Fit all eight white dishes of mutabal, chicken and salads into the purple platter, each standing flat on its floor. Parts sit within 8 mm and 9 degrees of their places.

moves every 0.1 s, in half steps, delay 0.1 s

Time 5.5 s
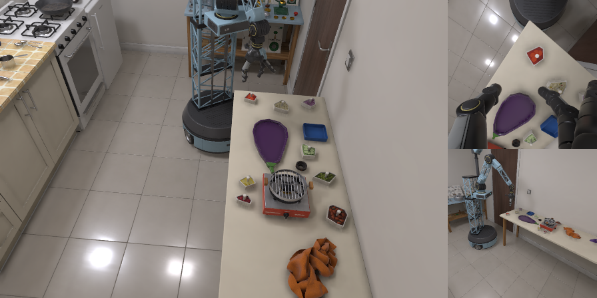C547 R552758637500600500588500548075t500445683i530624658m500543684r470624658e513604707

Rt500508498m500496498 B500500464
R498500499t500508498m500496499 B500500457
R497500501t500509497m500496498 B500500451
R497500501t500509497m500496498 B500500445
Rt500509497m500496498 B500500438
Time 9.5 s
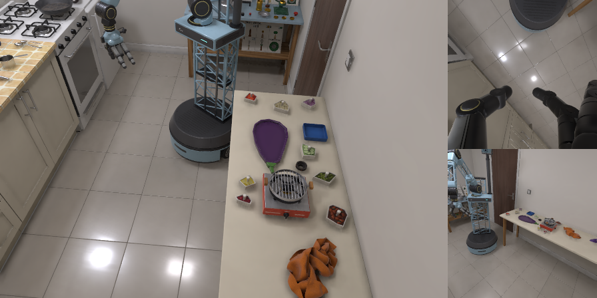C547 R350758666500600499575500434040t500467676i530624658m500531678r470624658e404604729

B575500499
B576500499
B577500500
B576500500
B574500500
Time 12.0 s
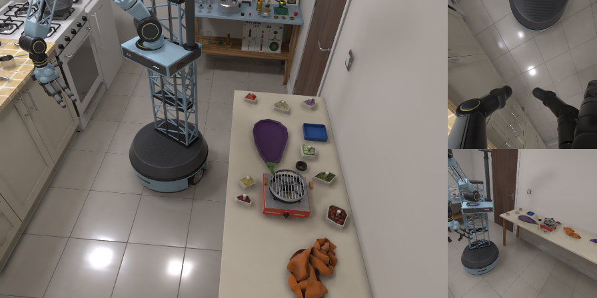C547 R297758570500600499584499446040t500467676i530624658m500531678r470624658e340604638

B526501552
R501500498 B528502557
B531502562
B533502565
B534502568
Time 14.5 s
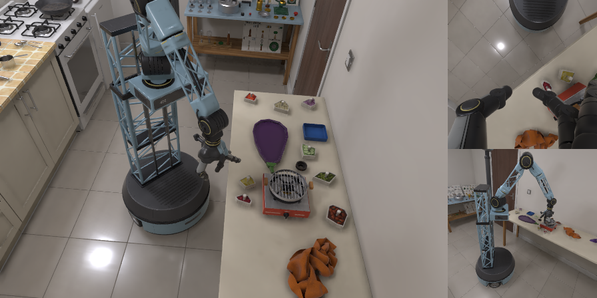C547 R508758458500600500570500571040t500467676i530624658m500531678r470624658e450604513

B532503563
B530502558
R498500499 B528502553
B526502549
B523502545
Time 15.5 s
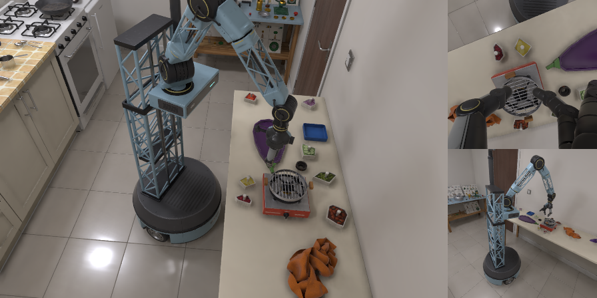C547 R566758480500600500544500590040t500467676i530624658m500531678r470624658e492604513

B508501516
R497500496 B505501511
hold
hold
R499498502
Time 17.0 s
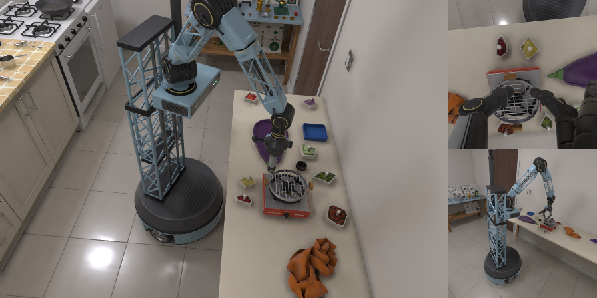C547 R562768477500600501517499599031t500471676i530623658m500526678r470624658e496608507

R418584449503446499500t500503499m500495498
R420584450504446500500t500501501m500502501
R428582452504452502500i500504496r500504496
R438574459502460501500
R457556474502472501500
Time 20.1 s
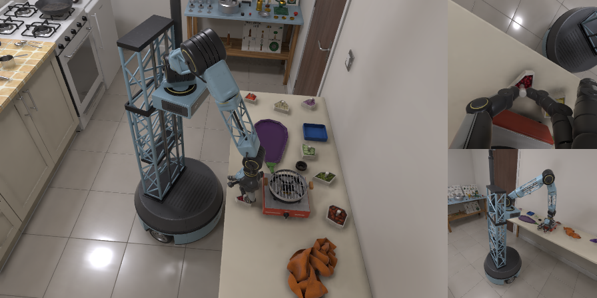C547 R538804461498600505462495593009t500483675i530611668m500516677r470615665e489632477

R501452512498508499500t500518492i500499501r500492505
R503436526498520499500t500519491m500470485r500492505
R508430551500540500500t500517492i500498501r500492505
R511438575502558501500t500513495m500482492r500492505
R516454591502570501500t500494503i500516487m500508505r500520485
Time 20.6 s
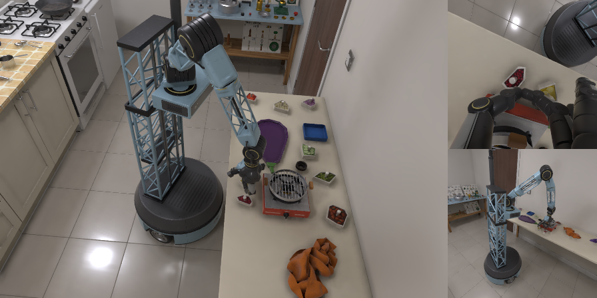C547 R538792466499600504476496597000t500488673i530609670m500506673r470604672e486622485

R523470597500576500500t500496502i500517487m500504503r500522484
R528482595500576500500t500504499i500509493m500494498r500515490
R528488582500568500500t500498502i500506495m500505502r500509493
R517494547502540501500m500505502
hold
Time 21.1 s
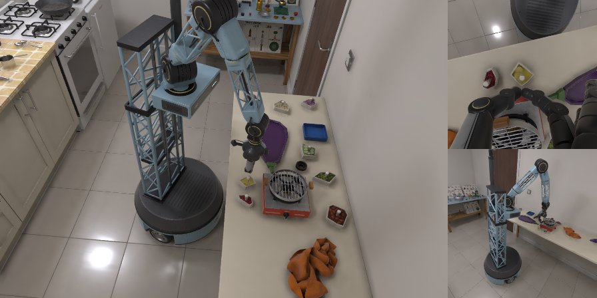C547 R545784489502600504539496592000t500487674i530621660m500508676r470622660e498610505

R499500497503500499500
Rt500499500
hold
R499500497t500499499m500502500
R497504487500490500500t500495500m500505500
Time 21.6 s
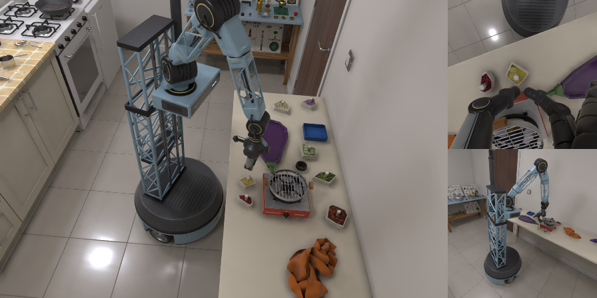C547 R545784491503600505544495590006t500484676i530625657m500513678r470624658e498609506

R494508472500476500500t500492500m500508500
R491516448500454500500t500490500m500509500
R486524426500436500500t500493500
R485530414500424500500
R485530411500422500500
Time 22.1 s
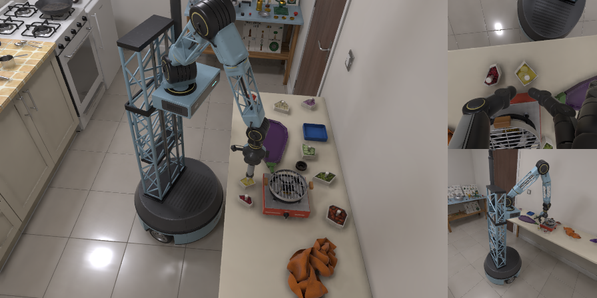C547 R543787482501600505516495599023t500475676i530625657m500522678r470624658e494614497

R486532417500426500500
R488532427500436500500
R491530451500458500500
R496524473498478499500
R500512491498490499500
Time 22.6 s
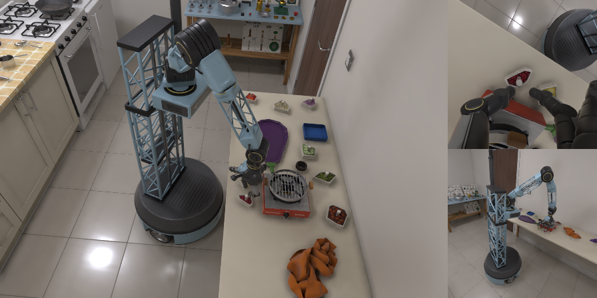C547 R540795462498600506457494590026t500474676i530625657m500524678r470624658e484628479

R501504498
hold
hold
hold
R500516500
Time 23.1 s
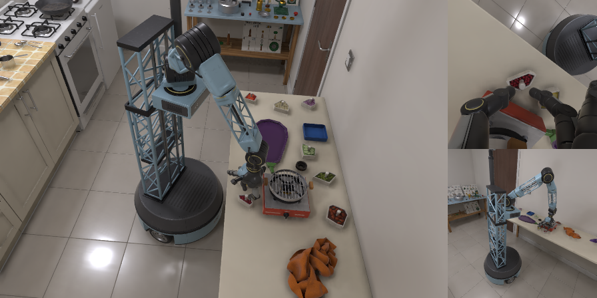C547 R540796461498600505455495589026t500474676i530625657m500524678r470624658e484629478

R500530500
R500536500
R500528500497500501500
R499516502
hold
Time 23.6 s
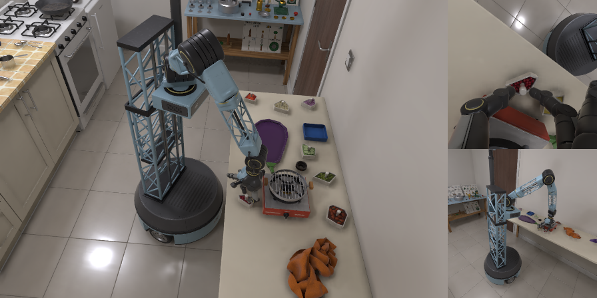C547 R540803461497600504455495589026t500474676i530625657m500524678r470624658e489633476

hold
hold
Rt500504500m500497500
R503502499t500505500m500494500
R501502498501500498500t500505500m500490500
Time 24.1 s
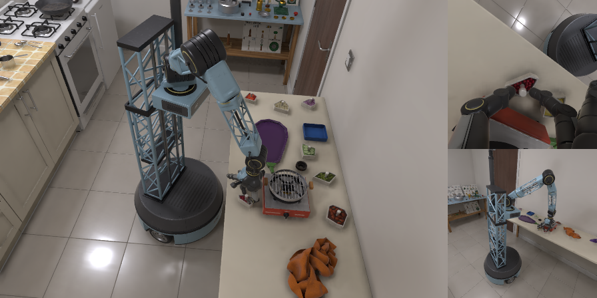C547 R540803461497600504455495589024t500475676i530625657m500523678r470624658e489633477

Rt500505500m500495500
R500502500t500505500m500501500
R500504500t500505500m500503500
Rt500504498m500492497
Rt500511495i500496503m500479492r500497502
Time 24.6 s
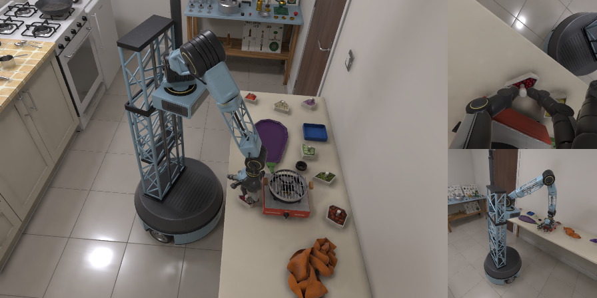C547 R540804461498600504455495589013t500482676i530625657m500518678r470624658e488633476

R499490502t500517491i500492506m500468485r500493506
R501474503502502501500t500520490i500492507m500468484r500490508
R501448512500508500500i500492506r500492506
R502428523500516500500t500519491i500492506m500470485r500494504
R506422550500532500500i500492506m500469485r500497502
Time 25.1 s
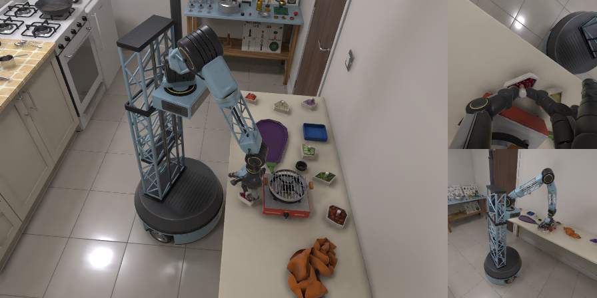C547 R540797462498600505458495591009t500483675i530615665m500515677r470610669e486630478

R511430575502550501500i500492505
R517452594502564501500i500492505r500502499
R523470604500572500500
R530484605500574500500t500518492i500494503m500470485
R535488599502572501500
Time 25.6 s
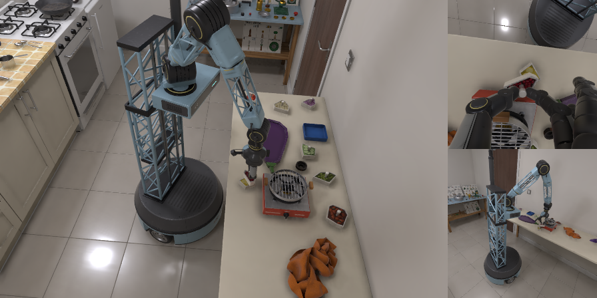C547 R544784483501600505507495600009t500483675i530604672m500515677r470607671e491614496

R537494591502568501500i500495502m500471485
R540498581502566501500t500517492i500495502m500471486
R542500577500562500500i500495502
R545504570500558500500
R547508567500556500500
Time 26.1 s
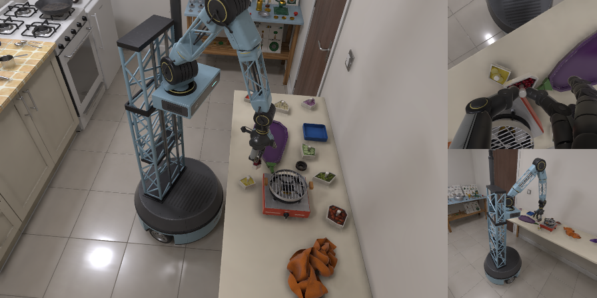C547 R554783505503600504562495578009t500483675i530597675m500515677r470608670e507608514

R551512562500556500500
R554514561501556498500
R557516560501556498500
R560518558500556500500e560518555
R566520556500556500500e561522556
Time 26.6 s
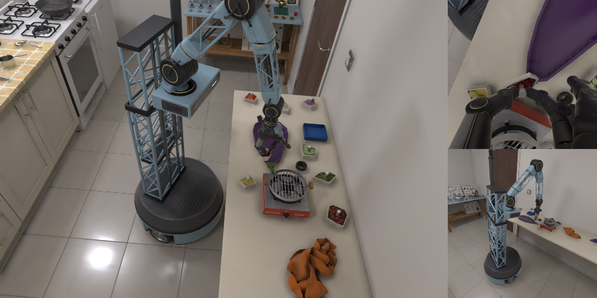C547 R570788522505600502594495534009t500483675i530596676m500515677r470608670e526610533

R560520549500550500500e556522553
R544518536500536500500
R526512520500522500500
R510504507
hold
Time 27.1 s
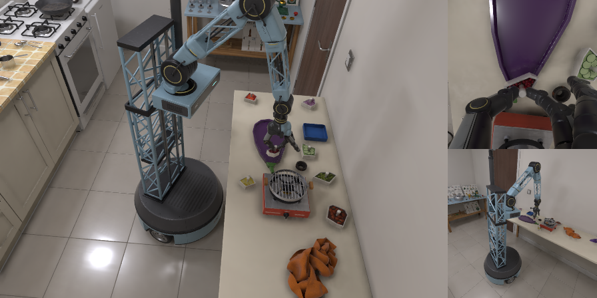C547 R580792530505600501600495506009t500483675i530596676m500515677r470608670e535614541

hold
R500500500
hold
R504504502501502498500
R505508503502504496500
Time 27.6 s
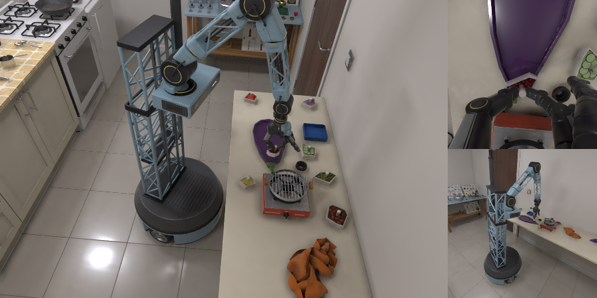C547 R580792530505600501600495506009t500483675i530596676m500515677r470608670e535615542

R504520500
R503530499
R500536500
R500536500
R500528500
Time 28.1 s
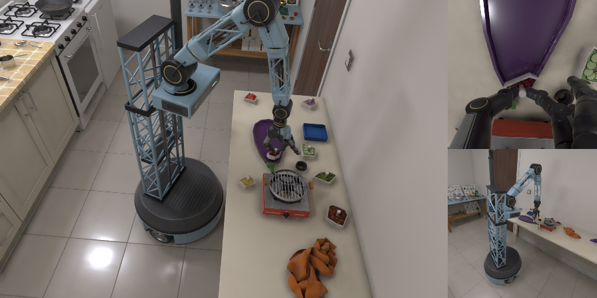C547 R581799530506600501600494504009t500483675i530596676m500515677r470608670e540620539

R500522500
R500510500
hold
hold
Rt500510496m500483493
R500498500t500501500m500498500
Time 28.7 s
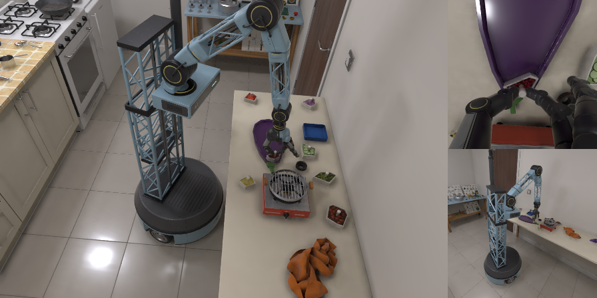C547 R581802530506600501600493504009t500483675i530596676m500515677r470608670e542622538

R500496500t500499500m500501500
R500492500
R500482500t500500499m500500499
R502470496t500499499m500500499
R512454481500492500500t500496500m500504500
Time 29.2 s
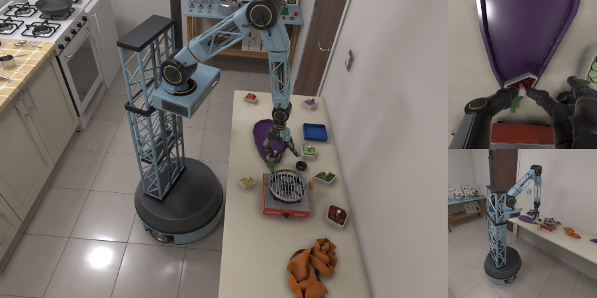C547 R581801530506600501600494504013t500480675i530596676m500517678r470608670e541621538

R525442464500484500500t500492500i500514493m500507500r500508494
R546438436500474500500t500494501i500520489
R561440416500466500500i500520488r500508494
R570444401500462500500i500515490r500510492
R572446398500460500500i500511491r500509492
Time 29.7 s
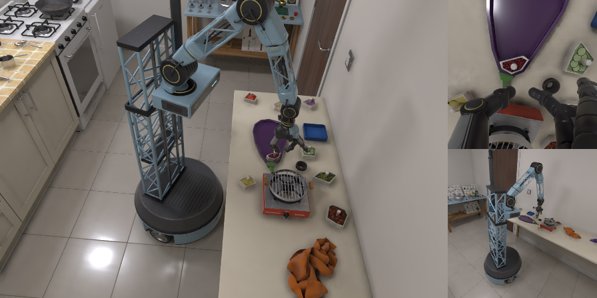C547 R589787519506600502598493521025t500474675i530613667m500523678r470615665e532615532

R573454396500458500500
R576466395500456500500r500503497
R578480391500456500500i500504496r500503497
R578492391500456500500r500503497
R578504391498456499500i500505496
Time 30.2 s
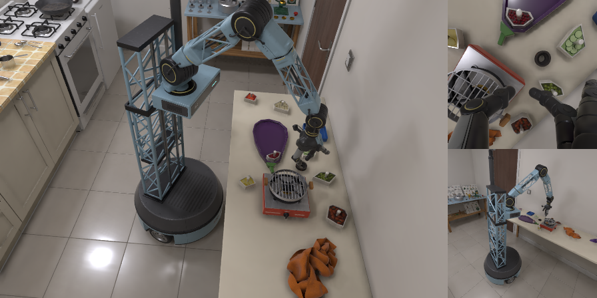C547 R608776492505600504583494556026t500474676i530621660m500523678r470620661e529623514

R579514392498456499500i500503497r500503497
R579530394498456499500i500504497r500503497
R574542399499458497500i500501499r500503497
R568550402499460497500r500503497e553608471
R568552407499462497500e568610499
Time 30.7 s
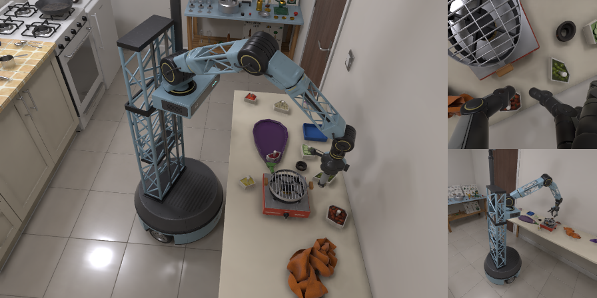C547 R627781465502600506555494583026t500474676i530626656m500523678r470617664e536647497

R566552419496464498500i500502498r500505496e564614501
R559554424496468498500e555620499
R541546442496478498500e540598500
R530536468496486498500r500505496e525568504
R514520489r500505495e511530501
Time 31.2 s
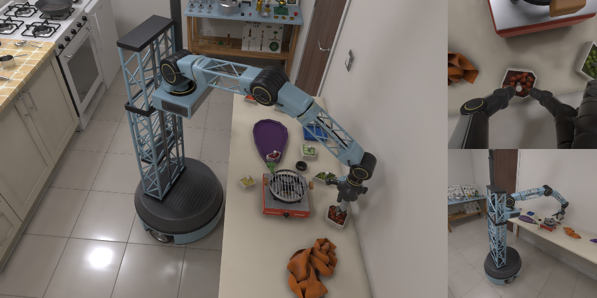C547 R642795443501600506527494596026t500474676i530623659m500523678r470620661e552680495

R505508496r500504496e503506504
hold
hold
hold
R500518500
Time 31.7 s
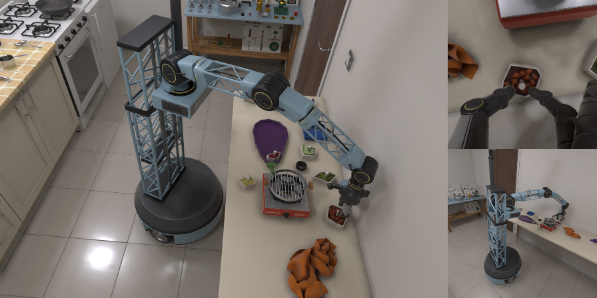C547 R643797442501600505526495597026t500474676i530623659m500523678r470625657e552681495

R502534501
R502540501
R502528501
R500514500
hold
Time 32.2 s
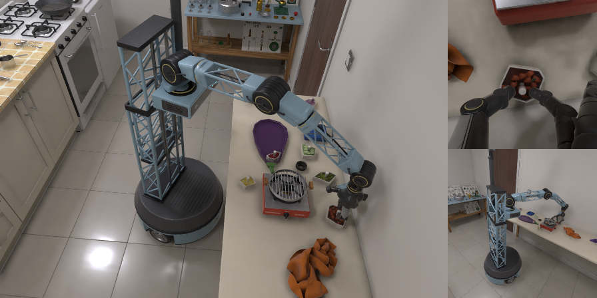C547 R643803442501600505526495596026t500474676i530623659m500523678r470625657e553686495

R500500500
hold
hold
R500502500501500498500t500503500i500502498m500498500
Rt500506500m500494500
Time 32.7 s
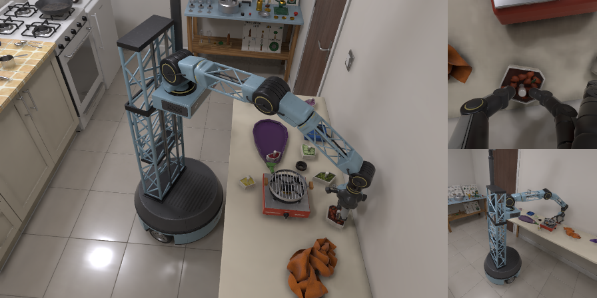C547 R643804442501600505526495596026t500474676i530623659m500523678r470625657e553686495

R498502499t500510500m500491500
Rt500502499i500501498m500496499r500499501
R498502499t500509497i500499501m500486495r500495505
R500502500t500503499i500502498m500496499r500500501
R500504500t500511496i500501499m500484494r500495504
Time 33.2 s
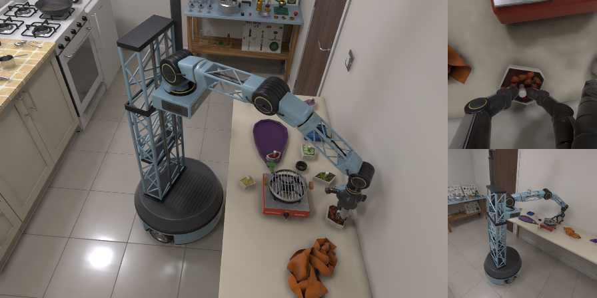C547 R643805442502600505526494596011t500481675i530620661m500516677r470623658e553686494

R500500500t500518493i500497502m500474488r500495504
R500490500t500520491i500493505m500470485r500492507
R499476502500498500500i500493505r500494504
R497454514500494500500i500496503r500495503
R493440535500488500500i500499501r500495503
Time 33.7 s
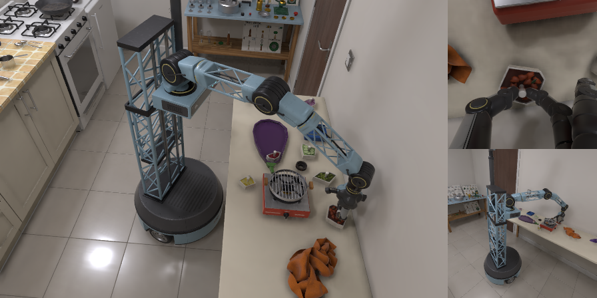C547 R643802443502600505525494597009t500482675i530609670m500515677r470612667e552682495

R490440569500474500500r500492505
R483450599500462500500i500501499r500492505
R480460620500454500500r500492505
R474464626499450502500
R470466629501448503500i500497502r500497502
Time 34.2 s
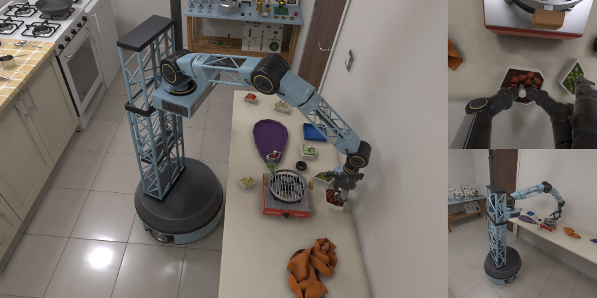C547 R640791461501600505501495600009t500482675i530608670m500515677r470603673e549662500

R466468629502448501500i500495503
R462472629502448501500
R458480627502448501500i500498501r500501499
R457490629501448503500i500498501
R452498626501448503500
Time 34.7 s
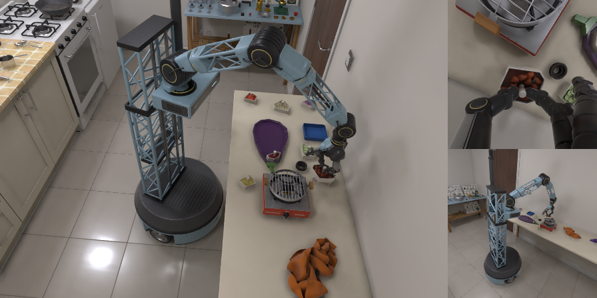C547 R631784494499600504456496590009t500482675i530603673m500515677r470600675e544642510

R447502626501446503500i500498501r500498501
R445504625502446501500
R443506621502446501500
R439506619502448501500i500498501r500498501
R434508617501448503500e499468547
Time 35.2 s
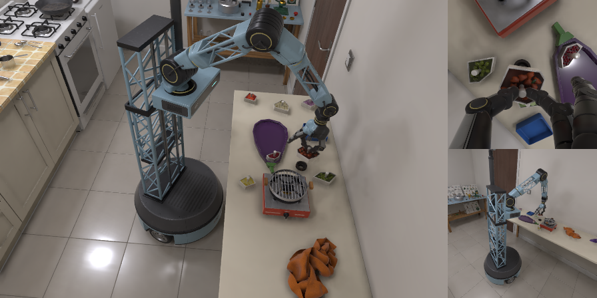C547 R618785526497600503420496560009t500482675i530602674m500515677r470599675e541631519

R429510617499448502500e502472548
R429514614500448500500e502476548
R426516610502448501500
R428516602502452501500
R432518593501456503500
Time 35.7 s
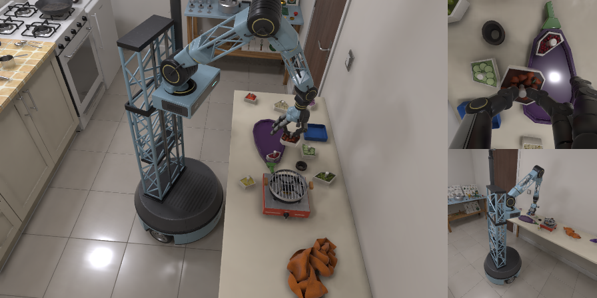C547 R601789555496600501402496517009t500482675i530600674m500515677r470598675e542624532

R450516567499468502500
R468512540500480500500
R487504516
R495500506502498501500
hold
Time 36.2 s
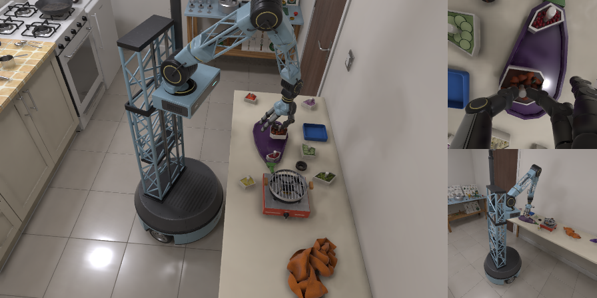C547 R590793570496600499400496492009t500482675i530600674m500515677r470598675e544623540

hold
hold
R503500504498502504500
R503506508497502505500
R503518508
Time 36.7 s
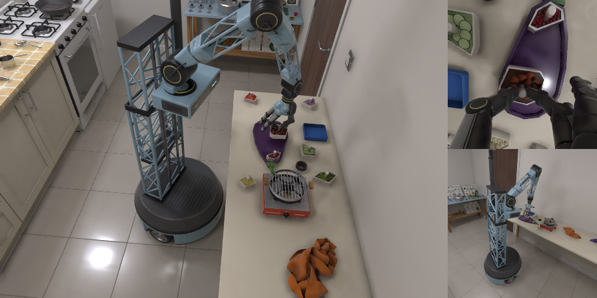C547 R590793570495600499400495493009t500482675i530600674m500515677r470598675e544623540

R501526503
R500530500
R500530500
R500526500
R500518500
